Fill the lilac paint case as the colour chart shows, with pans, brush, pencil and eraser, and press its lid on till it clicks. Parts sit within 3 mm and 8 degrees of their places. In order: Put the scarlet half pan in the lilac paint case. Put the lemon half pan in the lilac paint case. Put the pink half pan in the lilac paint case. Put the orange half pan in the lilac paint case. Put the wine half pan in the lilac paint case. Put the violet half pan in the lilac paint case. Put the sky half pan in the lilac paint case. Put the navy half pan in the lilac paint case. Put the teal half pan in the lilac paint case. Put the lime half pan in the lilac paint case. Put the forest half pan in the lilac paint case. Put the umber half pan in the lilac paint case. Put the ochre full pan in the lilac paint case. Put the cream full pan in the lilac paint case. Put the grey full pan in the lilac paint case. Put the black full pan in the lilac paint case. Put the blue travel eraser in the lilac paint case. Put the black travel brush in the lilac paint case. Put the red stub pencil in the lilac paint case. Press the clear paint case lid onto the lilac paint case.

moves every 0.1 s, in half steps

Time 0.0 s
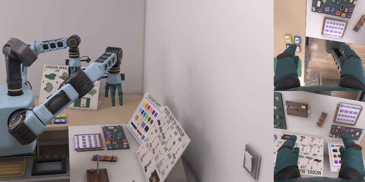C518 R476648677500600500466500594112t519434631i519566631m481566631r481434631e446610608 L416649753500600500534500406112t519566631i519434631m481434631r481566631e342612748

R498500496 L498498496
B503500505
B510499518
R500500498 B520499536
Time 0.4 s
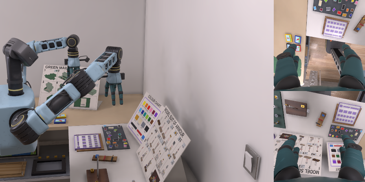C518 R476648681500600500463500593112t519434631i519566631m481566631r481434631e448610611 L414648755500600500537500407112t519566631i519434631m481434631r481566631e341612749

B529499552
B535500564
B538500570
L498498498 B538500570
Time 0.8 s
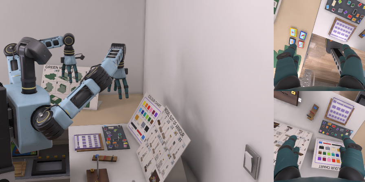C518 R479649707500600500447500585112t519434631i519566631m481566631r481434631e462610631 L405649769500600500553500415112t519566631i519434631m481434631r481566631e334612748

B535499564
B529499552
B520499537
B510500518
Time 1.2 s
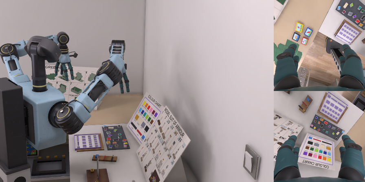C518 R478648726500600499436500577112t519434631i519566631m481566631r481434631e472610650 L396649777500600500564500423112t519566631i519434631m481434631r481566631e328612747

hold
hold
hold
hold
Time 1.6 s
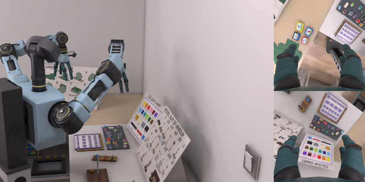C518 R477648726500600500436500577112t519434631i519566631m481566631r481434631e473610651 L395648777500600500564500423112t519566631i519434631m481434631r481566631e327612747

hold
hold
hold
hold
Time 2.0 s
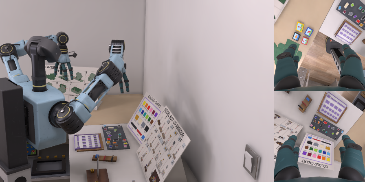C518 R478648726500600500436500577112t519434631i519566631m481566631r481434631e473610651 L396649777500600500564500423112t519566631i519434631m481434631r481566631e327612747

R501482488
R504460480
R507422463
R509388445
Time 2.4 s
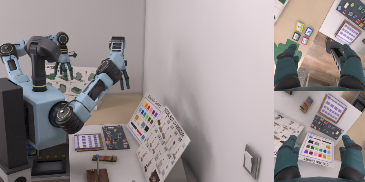C518 R478641723500600500436500577112t519434631i519566631m481566631r481434631e472608650 L396649777500600500564500423112t519566631i519434631m481434631r481566631e327612747

R512362433
R511356429
R510376439e445460497
R507406451e434462504
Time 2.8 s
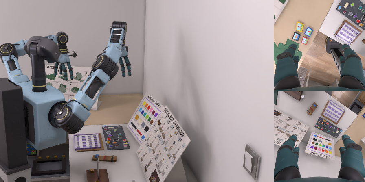C518 R480623715500600500436500577112t519434631i519566631m481566631r481434631e468602647 L396649777500600500564500423112t519566631i519434631m481434631r481566631e327612747

R503440470e442472505
Re464484505
hold
hold
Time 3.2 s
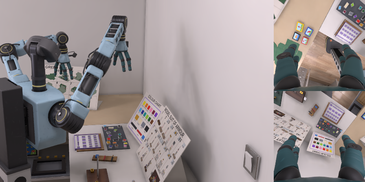C518 R480616711500600500436500577112t519434631i519566631m481566631r481434631e461598647 L395649777500600500564500423112t519566631i519434631m481434631r481566631e328612747

hold
hold
hold
L498500500500500498500
L497504508501504492500
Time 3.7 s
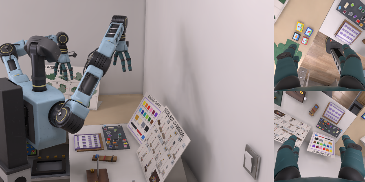C518 R481616711500600500436500577112t519434631i519566631m481566631r481434631e461598647 L396649777500600500564500423112t519566631i519434631m481434631r481566631e327612747

L494512523505506485500
L487528537504506480500
L478556548504502478500e462580518
L475594551498496480500e462600522
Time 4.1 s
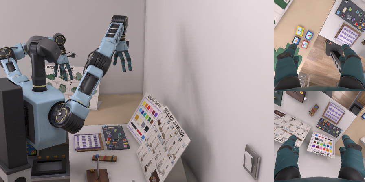C518 R481616711500600500436500577112t519434631i519566631m481566631r481434631e461598647 L394652782509600501562495422112t519566631i519434631m481434631r481566631e323620749

L484632544493492485500e470622527
L510662525489496489500e491636535
L548682499489504491500e518650540
L595686469491518491500e551666547
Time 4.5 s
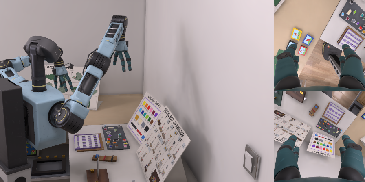C518 R480616711500600500436500577112t519434631i519566631m481566631r481434631e461598648 L394674788517598496563486424112t519566631i519434631m481434631r481566631e320639754

L649674436493532487500e587660550
L704648406492546479500e629642552
L750612380493558471500e665612549
L772576358495568466500e691576540
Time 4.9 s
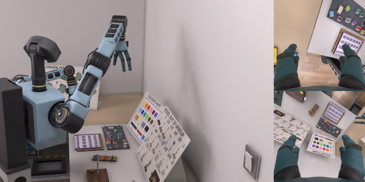C518 R480616712500600500436500577112t519434631i519566631m481566631r481434631e461598647 L420699777524596486546477414112t519566631i519434631m481434631r481566631e336663761

L770546338503572466500e701544525
L751522326511574469500e702508511
L720508322522572474500e690482496
L685498332528568477500e675462483
